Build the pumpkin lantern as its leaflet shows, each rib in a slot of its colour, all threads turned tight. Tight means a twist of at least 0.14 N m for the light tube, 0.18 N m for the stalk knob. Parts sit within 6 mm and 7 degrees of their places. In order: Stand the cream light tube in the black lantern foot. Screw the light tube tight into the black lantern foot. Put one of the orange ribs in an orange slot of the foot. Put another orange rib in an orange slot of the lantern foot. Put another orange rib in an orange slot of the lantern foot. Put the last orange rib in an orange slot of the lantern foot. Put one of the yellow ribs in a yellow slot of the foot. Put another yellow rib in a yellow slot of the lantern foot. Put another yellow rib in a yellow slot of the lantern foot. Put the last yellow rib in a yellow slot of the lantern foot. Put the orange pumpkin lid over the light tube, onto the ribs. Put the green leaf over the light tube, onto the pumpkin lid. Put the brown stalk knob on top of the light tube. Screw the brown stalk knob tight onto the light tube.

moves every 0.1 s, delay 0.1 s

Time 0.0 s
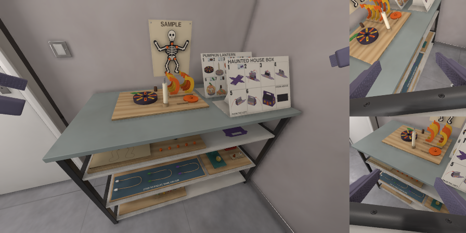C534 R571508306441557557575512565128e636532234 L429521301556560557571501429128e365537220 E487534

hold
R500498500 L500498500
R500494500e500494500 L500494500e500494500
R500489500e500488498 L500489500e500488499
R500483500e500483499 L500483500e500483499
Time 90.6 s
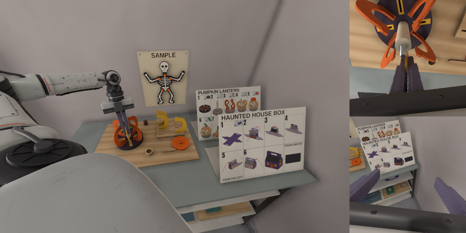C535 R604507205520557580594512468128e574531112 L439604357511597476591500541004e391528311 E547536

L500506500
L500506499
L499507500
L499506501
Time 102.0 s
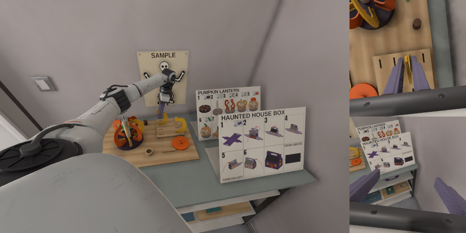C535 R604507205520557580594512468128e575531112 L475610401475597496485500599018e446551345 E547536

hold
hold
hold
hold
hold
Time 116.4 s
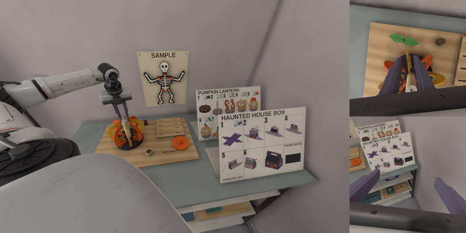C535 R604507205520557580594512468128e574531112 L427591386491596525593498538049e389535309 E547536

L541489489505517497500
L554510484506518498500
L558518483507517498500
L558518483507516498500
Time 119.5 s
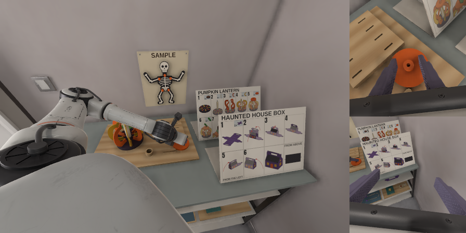C535 R604507205520557580594512468128e574531112 L510625366531577556587500451050e418548336 E547536

hold
L500499500500500500460
L501500500500500500460
L500500500500500500460
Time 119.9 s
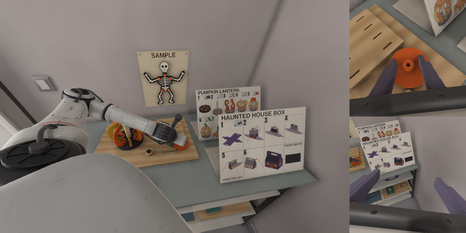C535 R604507205520557580594512468128e574531112 L509625366531577556587500451049e418548336 E547536

L500500500500500500461
hold
hold
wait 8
L497476494
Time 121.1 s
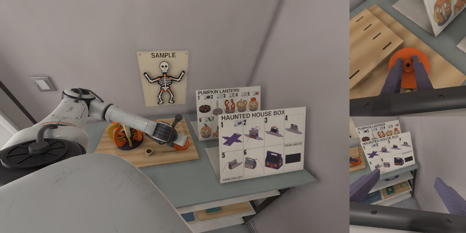C535 R604507205520557580594512468128e574531112 L510625366531577556587500451024e418548336 E547536

L492452489500499500500
L488444494500497500500
L484449505500496500500
L471461518499496501500
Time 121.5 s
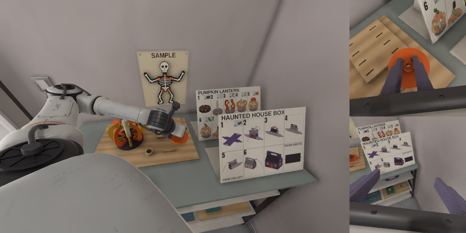C535 R604507205520557580594512468128e574531112 L505604364529577557589500454024e411542332 E547536

L459472527499496501500
L453477530500495500500
L452478528501495500500e466493466
L450478523501496500500
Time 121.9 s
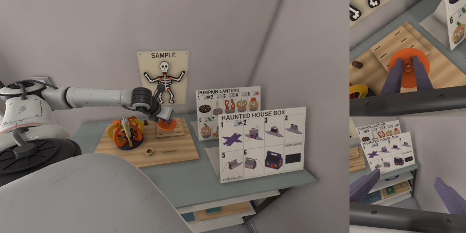C535 R604507205520557580594512468128e574531112 L488594375526577558591500459024e399537322 E547536

L448478517500496500500
L446478509500495500500
L445477501500495500500
L445477494500495500500e479501452
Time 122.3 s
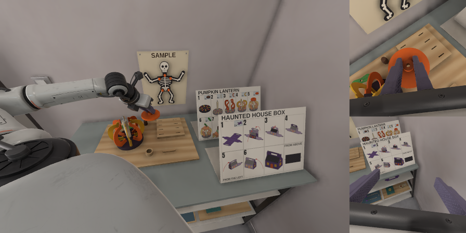C535 R604507205520557580594512468128e574531112 L465584381522577560594500465024e387535305 E547536

L446478488500495500500
L447480485500495500500
L450483485500496501500
L464502489500496501500
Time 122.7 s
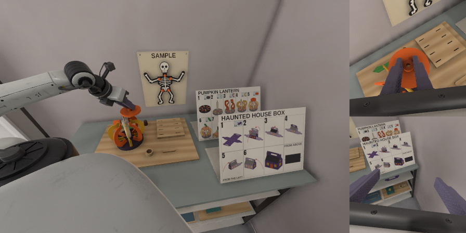C535 R604507205520557580594512468128e574531112 L439574375518577562596500472024e378536278 E547536

L479520494500497500500e498507478
L492519498e499508490
hold
hold
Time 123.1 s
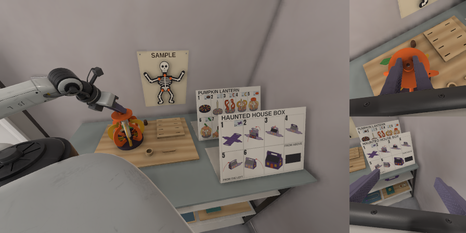C535 R604507205520557580594512468128e574531112 L434580373516577562597500475024e377538272 E547536

hold
L500500500
L499503500
L499505500
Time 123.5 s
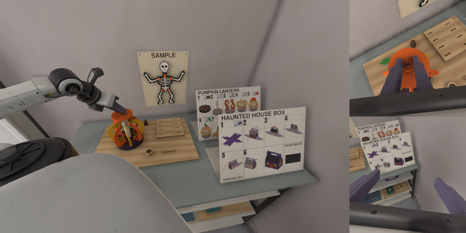C535 R604507205520557580594512468128e574531112 L434580373516577562597500475024e377538272 E547536

L500505501500499500500
L500505501
L500506500
L500506500
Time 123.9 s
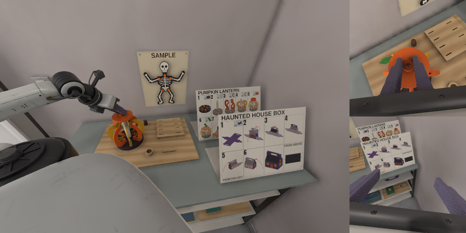C535 R604507205520557580594512468128e574531112 L434583373516577562597500476024e377538272 E547536

L500505500
L500505500
L500506499
L500506500
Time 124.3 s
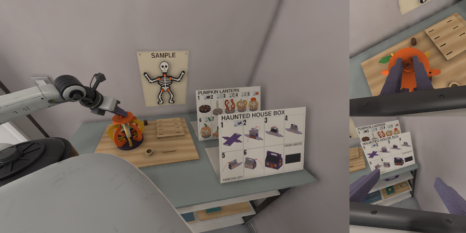C535 R604507205520557580594512468128e574531112 L434585373516577562597500476024e377538272 E547536

L500505500
L500505500
L500505500
L500506500
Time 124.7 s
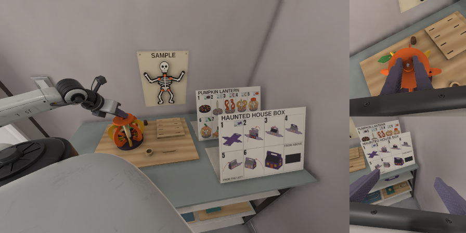C535 R604507205520557580594512468128e574531112 L434587373516577562597500476024e377538272 E547536

L500506500
L500505500
L500505500
L500506500
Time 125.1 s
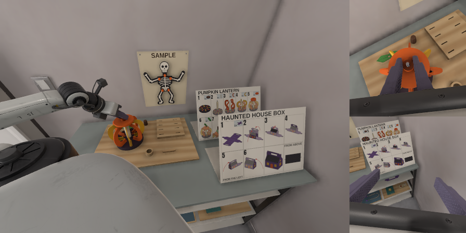C535 R604507205520557580594512468128e574531112 L434590373516577562597500476024e377539272 E547536

L500505500
L500500500
hold
hold
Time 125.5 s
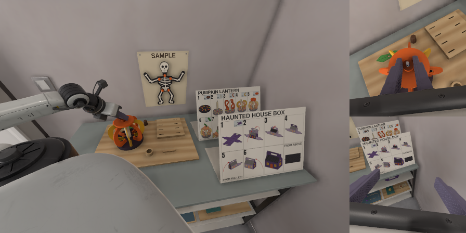C535 R604507205520557580594512468128e574531112 L434590373516577562597500476024e377538272 E547536

hold
hold
hold
L500500500500500500521
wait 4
